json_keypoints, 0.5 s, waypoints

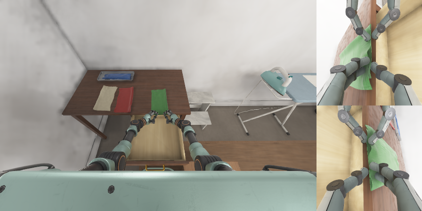R 586 -62 803, 68 56 -47, 57 0 82, 7, tips 0 -10 145, 12 9 147, -12 18 147. L 585 20 804, 66 -60 -45, -57 -1 -82, 4, tips 0 10 145, 12 -7 147, -12 -15 148. Base. Head 0 55. Camera 126 0 1601, 57 0 -82, 0 -100 0
{"right": {"points": [503.8, -129.0, 859.6, 578.3, -62.2, 791.9, 593.4, -62.1, 813.8], "thumb": [0.0, -10.3, 145.4], "index": [11.5, 8.7, 147.1], "middle": [-11.5, 18.2, 146.8]}, "left": {"points": [506.0, 92.6, 858.1, 578.5, 20.1, 794.6, 591.8, 20.2, 814.1], "thumb": [0.0, 9.7, 145.5], "index": [11.5, -7.2, 146.8], "middle": [-11.5, -14.6, 147.6]}, "base": [0.0, 0.0, 0.000], "head": [0.001, 0.959]}

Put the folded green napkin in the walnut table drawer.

{"right": {"points": [503.6, -128.0, 859.3, 579.7, -61.2, 794.2, 591.1, -61.1, 810.6], "thumb": [0.0, -2.4, 145.7], "index": [11.5, 0.7, 146.7], "middle": [-11.5, 16.5, 146.2]}, "left": {"points": [506.0, 92.6, 857.9, 579.5, 20.1, 795.8, 590.8, 20.2, 812.3], "thumb": [0.0, 1.0, 144.4], "index": [11.5, 1.1, 146.0], "middle": [-11.5, -8.0, 146.6]}, "base": [0.0, -0.1, 0.000], "head": [0.002, 0.959]}
